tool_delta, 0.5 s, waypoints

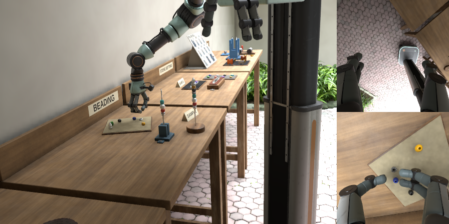R -157 454 1579, 0 100 0, -48 0 -88, 24, tips 0 -21 130, 12 20 131, -12 20 131. L 109 53 706, 0 100 0, -44 0 90, 126, tips 0 75 145, 12 -74 147, -12 -74 147. Base. Camera 501, -2 28 96, 100 7 0

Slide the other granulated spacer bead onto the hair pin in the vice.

R500499541496499500501t500500500i500500500m500500500 L500499500500500500500
